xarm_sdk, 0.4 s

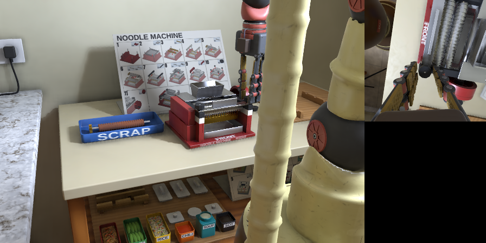R 465 -58 132, -1 0 -100, 95 31 0, 34. Camera -359 430 432, 87 -30 -38, -32 -95 0
arm.set_servo_cartesian([465.5, -58.4, 131.8, -179.8, -0.4, 107.8])
arm.set_gripper_position(218)

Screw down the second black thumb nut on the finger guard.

arm.set_servo_cartesian([465.3, -58.3, 132.4, -180.1, -0.6, 158.4])
arm.set_gripper_position(134)
